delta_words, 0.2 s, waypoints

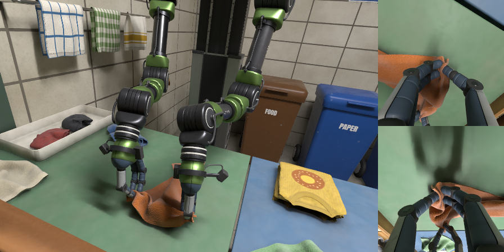R -117 415 450, 15 99 -8, 32 2 95, 4, tips 0 -12 146, 12 8 147, -12 10 147. L 32 426 398, 0 100 -2, -5 -2 -100, 1, tips 0 11 145, 12 -6 147, -12 -9 147. Base. Camera 1273, 4 43 90, 100 -8 0

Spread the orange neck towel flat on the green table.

R left 21 up 44 away 10 tipnear 1 cw 2 tipleft 5 close 4t500513494i500490496m500489495 L left 8 up 48 away 3 tipnear 3 cw 6 close 1t500489496i500510496m500509497 B500500500
